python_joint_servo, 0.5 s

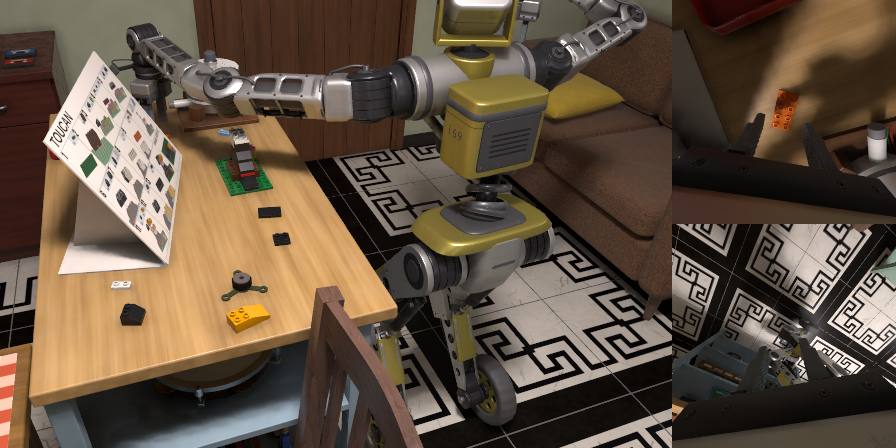R joints 122 78 -82 128 -58 115 -72, 270 -300 1026, 0 0 -100, -76 -65 0, 42. L joints 77 53 -48 38 -120 102 31, 494 575 866, 0 0 -100, 80 -60 0, 52. Torso joints 302. Base. Camera -911 737 1509, 74 -35 -57, -41 -91 2
right.servo_j([2.133, 1.353, -1.438, 2.228, -1.016, 2.010, -1.264])
right.gripper.move(0.042)
left.servo_j([1.339, 0.933, -0.834, 0.660, -2.100, 1.778, 0.548])
left.gripper.move(0.052)
torso.move(0.302)
base.move(0.000, 0.000, 0.000)

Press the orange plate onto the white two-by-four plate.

left.servo_j([1.256, 0.945, -0.826, 0.685, -2.069, 1.720, 0.555])
